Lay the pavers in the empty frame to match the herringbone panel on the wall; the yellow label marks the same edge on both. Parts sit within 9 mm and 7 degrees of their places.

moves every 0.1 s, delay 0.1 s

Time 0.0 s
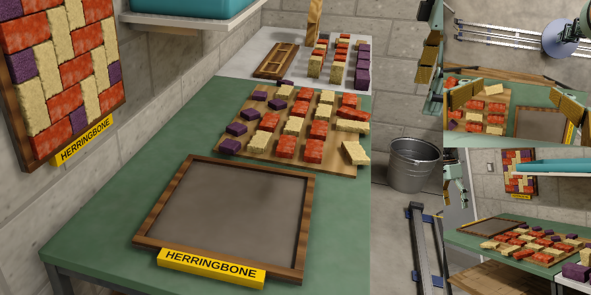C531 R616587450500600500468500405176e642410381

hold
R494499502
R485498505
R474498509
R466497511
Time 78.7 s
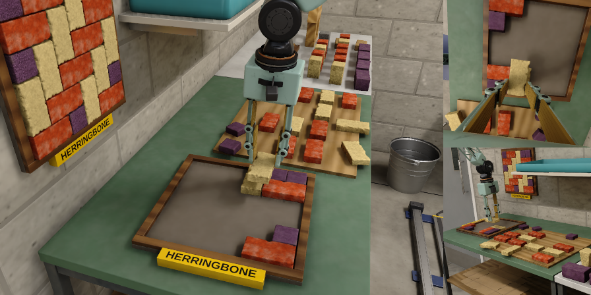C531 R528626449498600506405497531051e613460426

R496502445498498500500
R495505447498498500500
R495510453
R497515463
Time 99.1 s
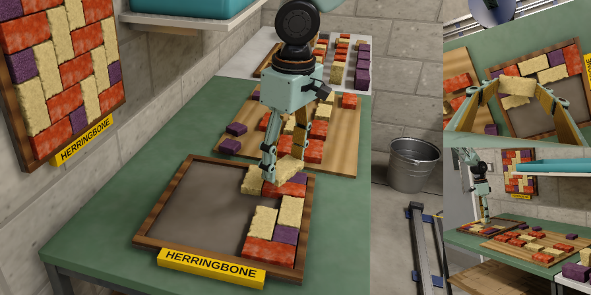C531 R536626439501600501434502425105e616457421

R463500456498484502500
R463501456499484501500
R464504456499484501500
R465508458499485501500
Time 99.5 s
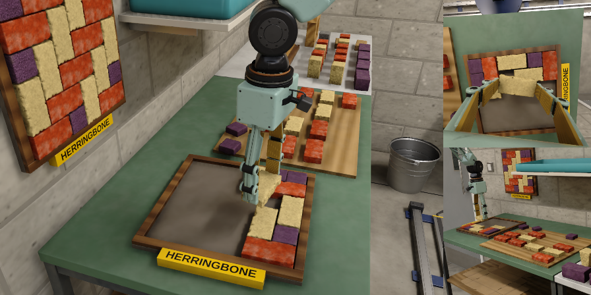C531 R522626421501600501453501412105e608462411

R470513464498487502500
R476518472498490502500
R486520483498494502500
R493516491499497502500
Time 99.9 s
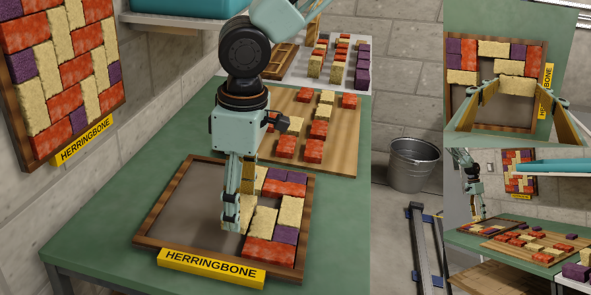C531 R509631406501600501470501405105e598470403

R498510498
R499504500
R500501501
hold
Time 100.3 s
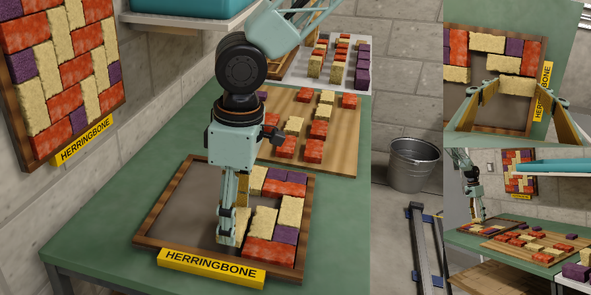C531 R508636403500600500473500404105e596472403

hold
hold
R499502500
R499505500500500499500
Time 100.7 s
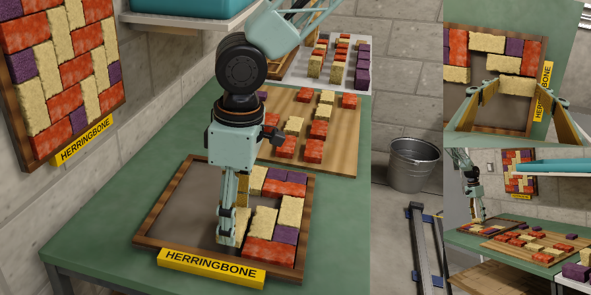C531 R508636403500600500473500404105e595472403

R500511500
R500515500
R502514498
R503509497
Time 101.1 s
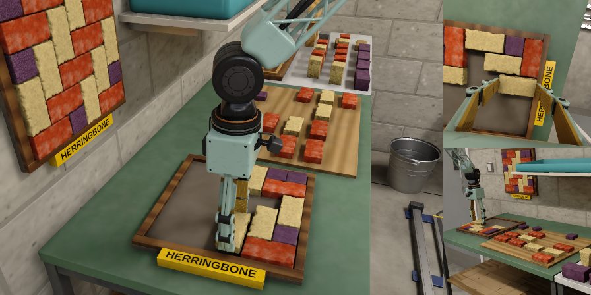C531 R507641403501600500473500404105e593475403

R503503497
R501502499
hold
hold
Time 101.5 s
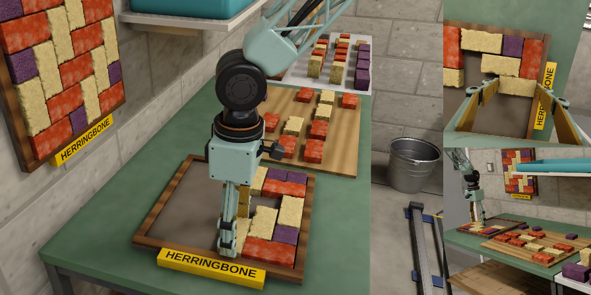C531 R508643402500600500473500404105e592475402

hold
R500500500500500500510
R500500500500500500508
hold
hold
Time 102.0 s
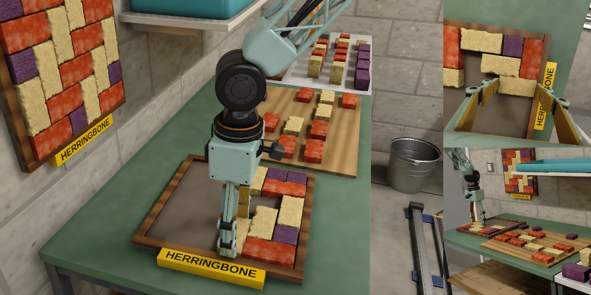C531 R508643402500600500473500404111e592476402

R500494500
R500484500
R503473506500498500460
R509466515500494500460
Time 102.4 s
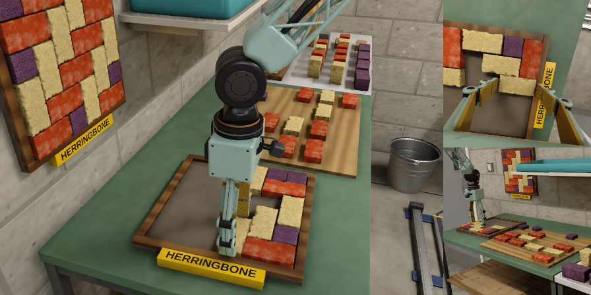C531 R508640402500600500473500404114e593474402

R516467527500490500461
R524474538500485500500
R529486546500482499500
R531494550500481499500
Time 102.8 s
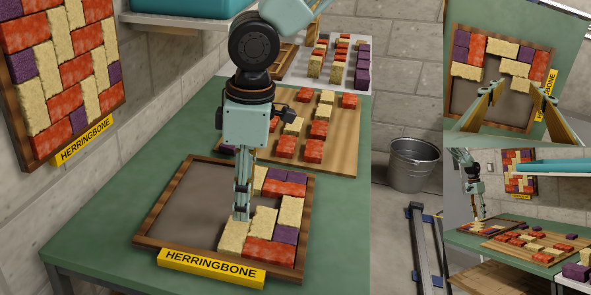C531 R514628412499600500486500401073e603465408

R530499551500481499500
R531500552501481499500
R532500551501481499500
R531500551502481499500
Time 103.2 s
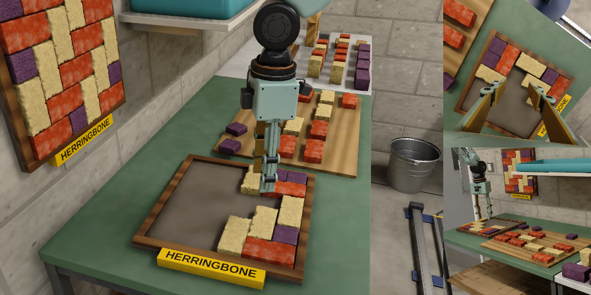C531 R527626433499600499513499401066e612460419

R531500552502481499500
R531500551502481498500
R531500551501481498500
R531501551501480499500
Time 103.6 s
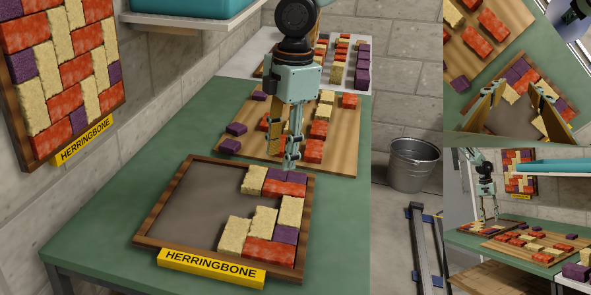C531 R540626454499600499540499408066e619457430

R531500551502480499500
R531500551502481499500
R531501550502481499500
R531501551502481499500
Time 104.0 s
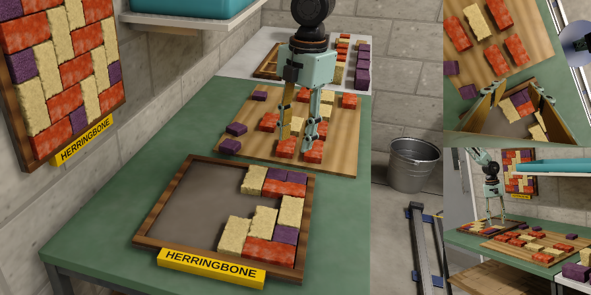C531 R552626475499600499564499423066e626455441

R531500551502481499500
R531500551502481499500
R531502551502481499500
R530505550502481499500
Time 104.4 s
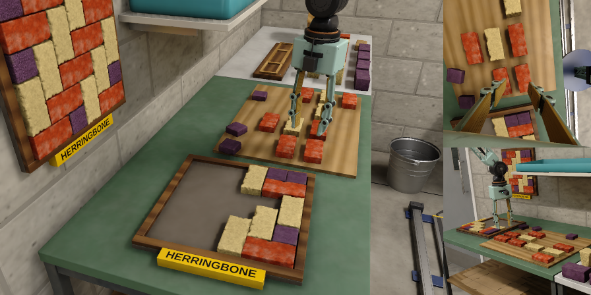C531 R565626496499600499583500444066e633455452

R527511546502483499500
R522517538502486499500
R515521526502491499500
R508520514502495499500
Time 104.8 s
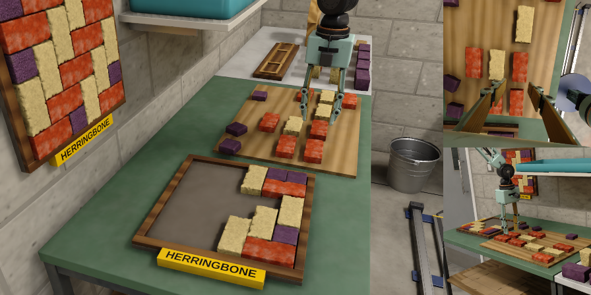C531 R576630514499600498594501466066e637457464

R504515506
R500508501502499499500
hold
hold
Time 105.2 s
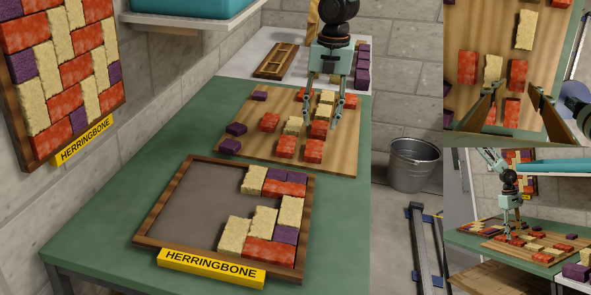C531 R579636518500600499596500471066e635461468

R500500500
hold
hold
R500506500
R501512501
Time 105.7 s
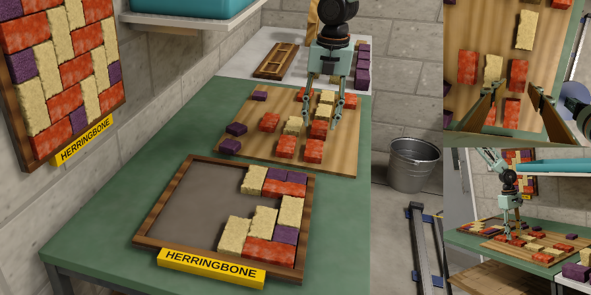C531 R579636518500600500596500471066e634461468

R501515501
R500512500
R499507500
R500503500
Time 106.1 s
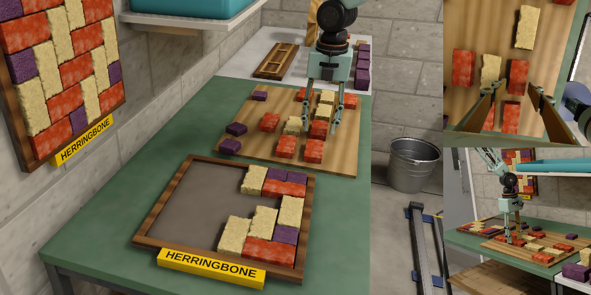C531 R579641518500600500596500471066e632463470

hold
R500500500500500500474
R500500500
hold
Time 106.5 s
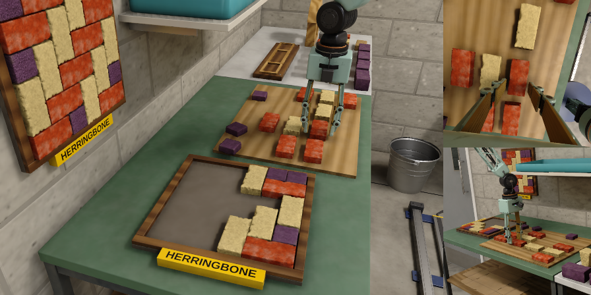C531 R579642518500600500596500471066e632463470

hold
hold
hold
hold
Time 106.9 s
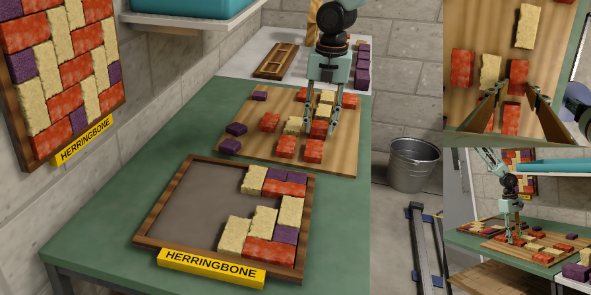C531 R579642518500600500596500471051e632463470

R500499500
R500497500
R500489500
R499480499500501500500
R494470493500504500500
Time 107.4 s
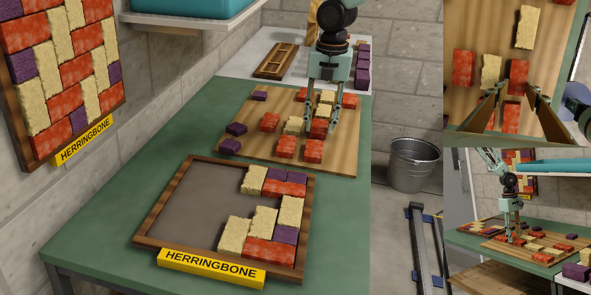C531 R579639518500600500596500471051e633463470

R487466485500507500500
R478471473500512499500
R470481465500516500500
R466492461500519500500
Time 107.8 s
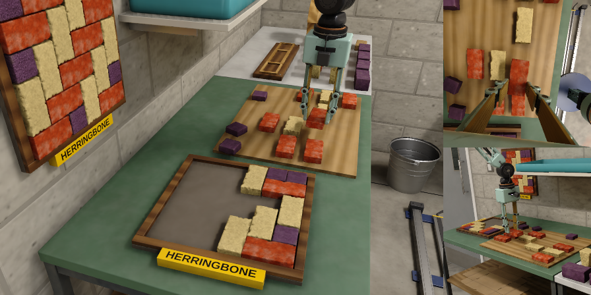C531 R572627511500600500591500458051e636457461

R466497460499519500500
R465499460499519501500
R465500460499519501500
R466500460499519502500
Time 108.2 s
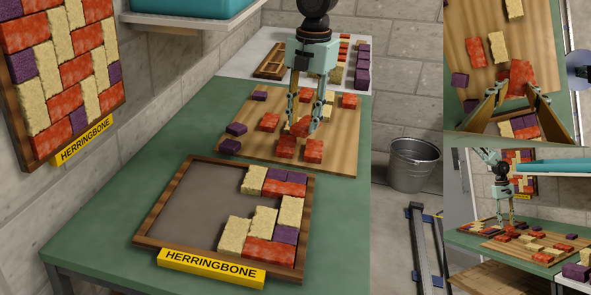C531 R558626494501600501576500435051e629457452

R466501460499519502500
R467500461499519501500
R466499460499519501500
R466500460499519501500
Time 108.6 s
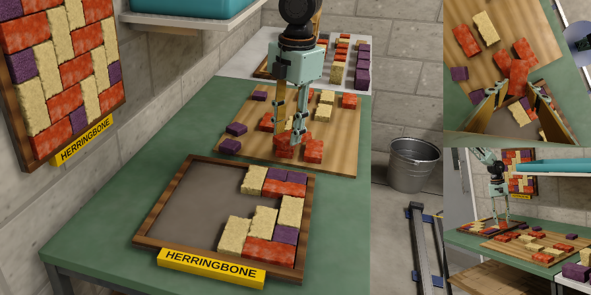C531 R544626478501600501555500417051e621458443

R466500460499519501500
R466500460499519501500
R466500461499519501500
R466500460499519502500
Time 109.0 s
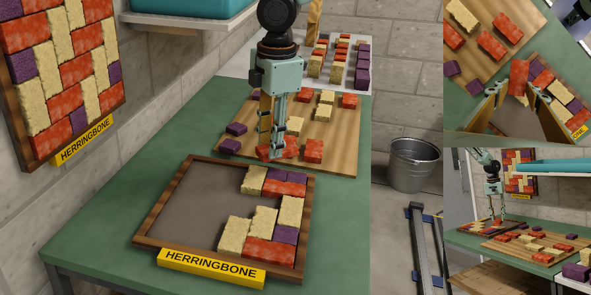C531 R531626461501600501530500405051e613462434

R466500460499518502500
R466500460499518501500
R466500461499519501500
R466502461499519501500
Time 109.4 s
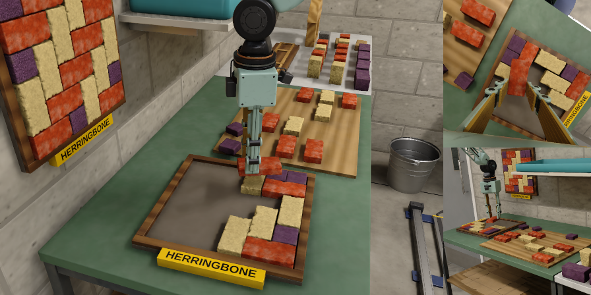C531 R517626445501600501504501400051e606466426

R466505461499518502500
R470512466499516501500
R477515473499513501500
R485516483499509502500
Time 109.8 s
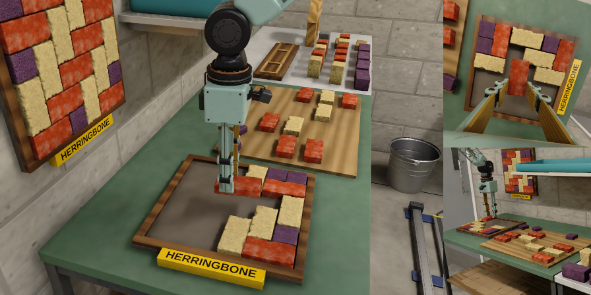C531 R504629430502600501478501402051e597472418

R492514491
R497509497499501501500
R500505500
hold
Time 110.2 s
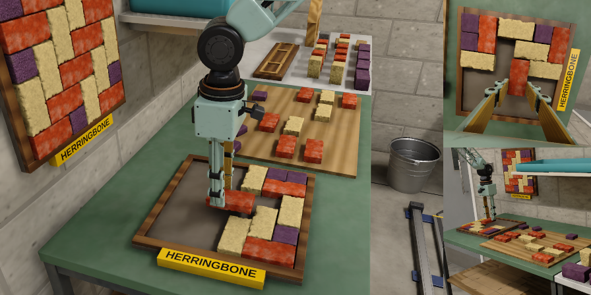C531 R501635426500600500473500404051e592476415

hold
R500499500
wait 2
R500502500
R500506500
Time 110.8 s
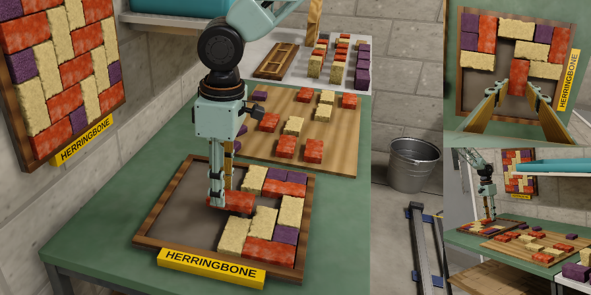C531 R501635426500600500473500404051e592476416

R500512500
R500515499
R501513498
R503508497
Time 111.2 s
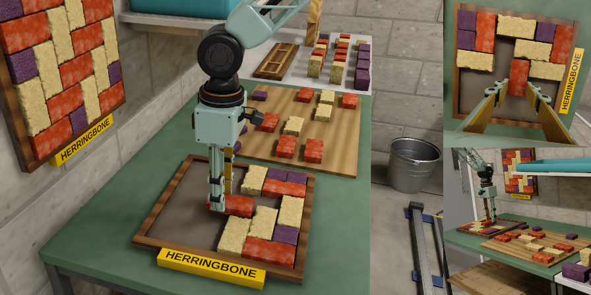C531 R501639426500600500473500404051e590478416

R503504498
R501503499
hold
hold
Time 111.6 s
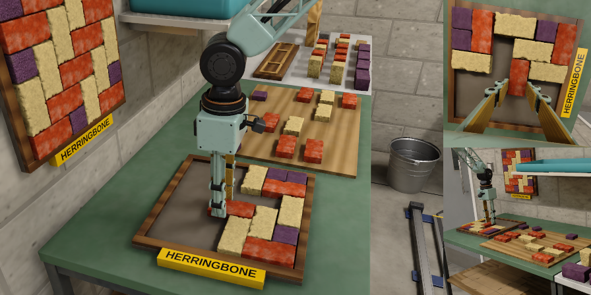C531 R501642425500600500473500404051e589479415

R500500500500501500510
R500500500500501500509
R500500500500500500500
hold
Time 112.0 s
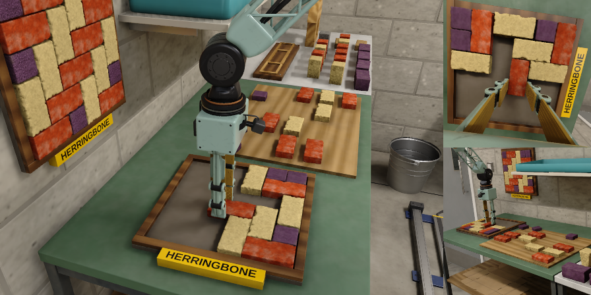C531 R501642425500600500472500404052e589479415

R500499500
R500490500
R501479503500500500506
R503469512501500501500
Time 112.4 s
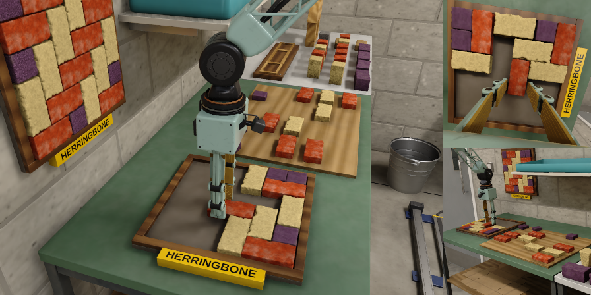C531 R501641425500600500472500404061e590479415

R506467524
R510473539500500501500
R513482550500500502500
R515493556500500502500
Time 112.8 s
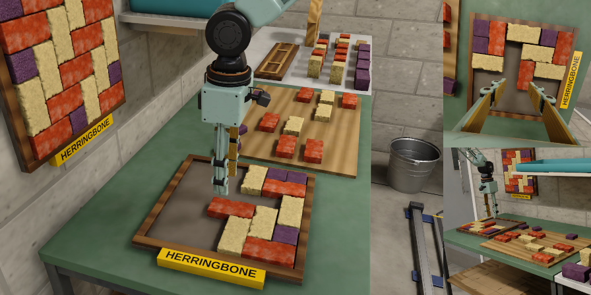C531 R504628434498600501473500404067e597472419

R515497556501500502500
R515500557502500502500
R516500556502500503500
R517500557502501503500
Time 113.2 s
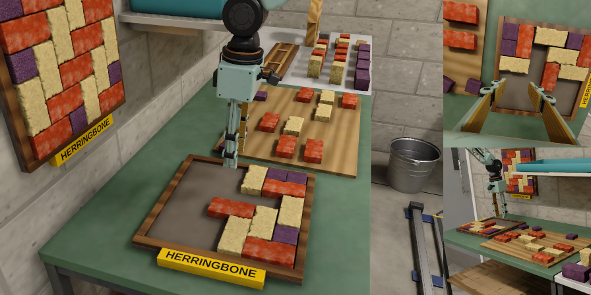C531 R510626457495600500473499404067e603469432

R517500557502501502500
R517500556502500502500
R517500556502500502500
R517501557503500502500
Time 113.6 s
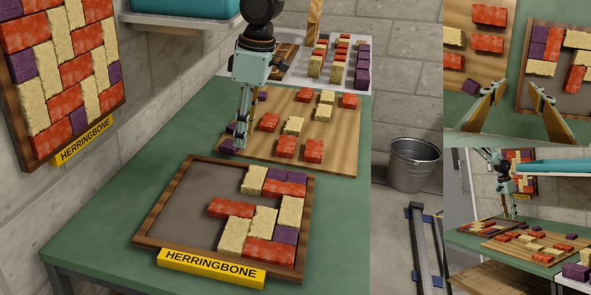C531 R517626480491600501472499404067e609468444

R516500557503500502500
R516500556502500503500
R516500557502501503500
R516500557502501503500
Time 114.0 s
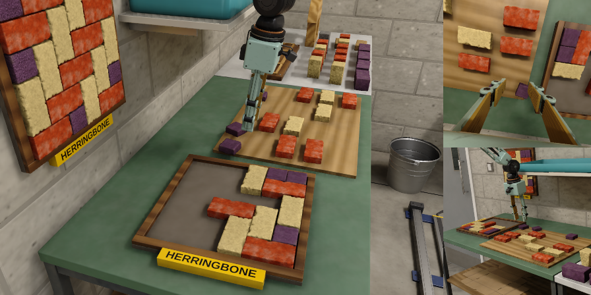C531 R523626504487599502473499404067e614468456

R515500557
R515500557502500502500
R513500557503500503500
R514500557503501503500
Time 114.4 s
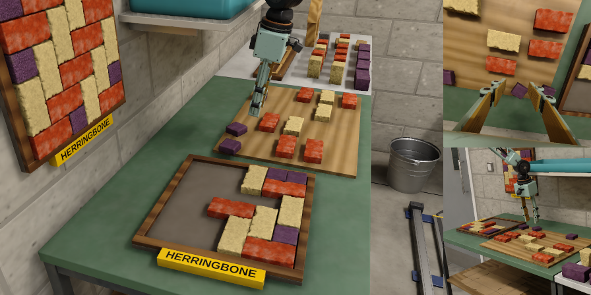C531 R530626527484599503473498404067e619471468

R512500558503501503500
R512500558
R511500558502500503500
R509500558502500503500
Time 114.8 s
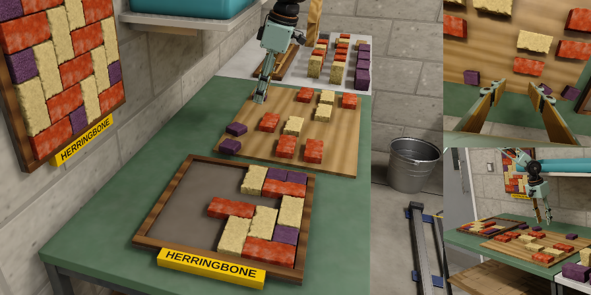C531 R535626551480598505472499404067e623476481

R509501558503501503500
R507504558503501503500
R507507556502501503500
R504513549502500503500
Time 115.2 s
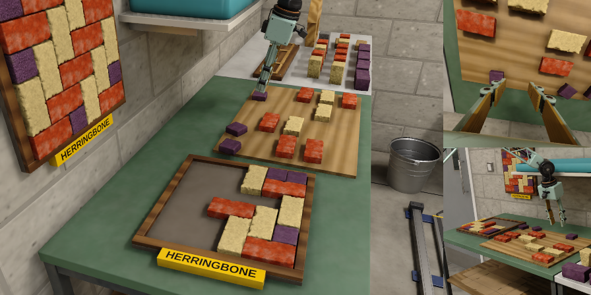C531 R539626574477597506472499404067e626484494

R502519538
R501519523503501502500
R500517511
R500510503
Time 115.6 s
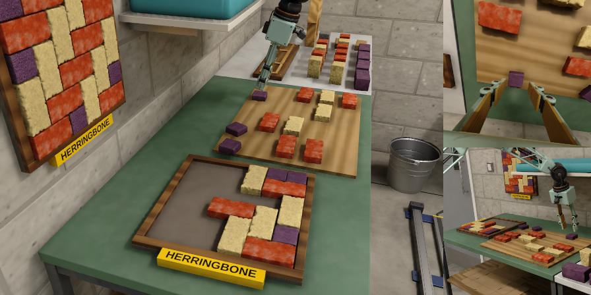C531 R540633591475597506472499404067e626494505

R499505500
hold
hold
hold
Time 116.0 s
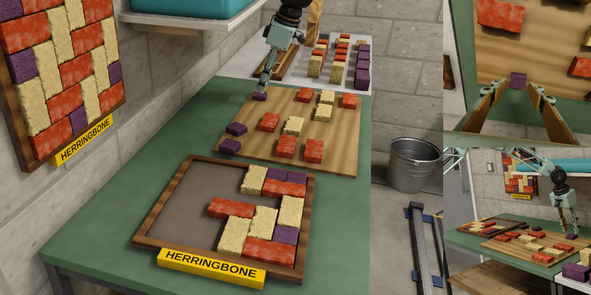C531 R540635592474596508472500404067e626495505

R498502499500499500500
R496505499
R497508499500499500500
R498510499
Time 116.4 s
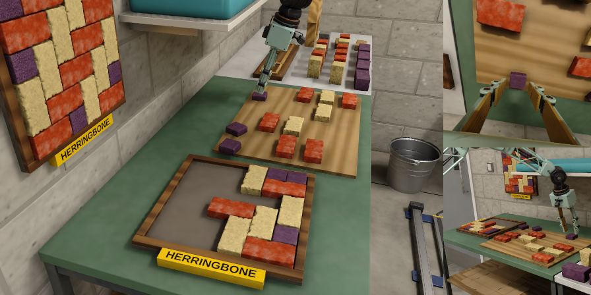C531 R540636592474596508472500404067e625495505

R500510500
R500511500
R500507500
R500503500
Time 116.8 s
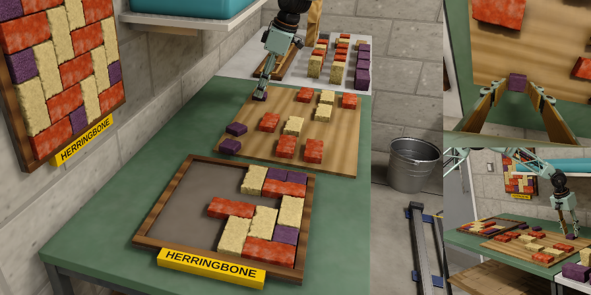C531 R539640591474596508473500404067e624497506

hold
R500500500500500500473
hold
hold
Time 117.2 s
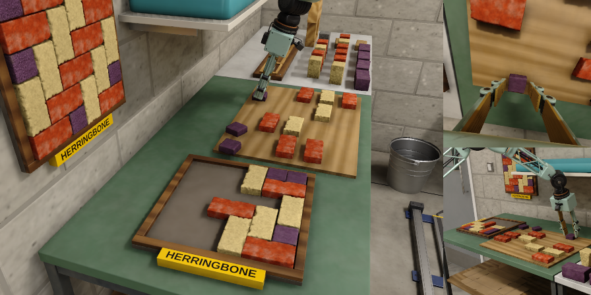C531 R539641591474596508473500404066e624497507

hold
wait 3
R500499500
R500497500
R500489500
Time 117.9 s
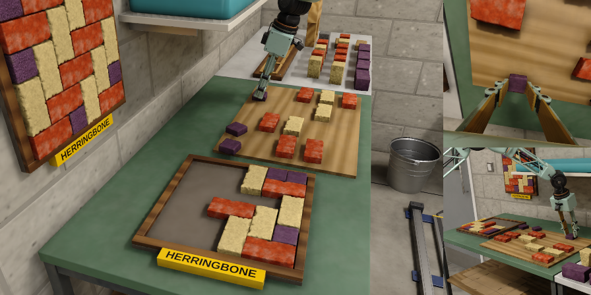C531 R539641591474596508473500404051e624497506

R500480499
R497470490500503501500
R492467479500507501500
R488473463500512501500
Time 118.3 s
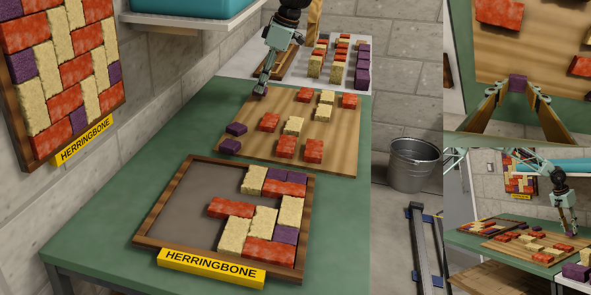C531 R539634590473596508472500404051e626493504

R486483452500516501500
R487493444500518501500
R490496442500518501500
R493499442499518501500
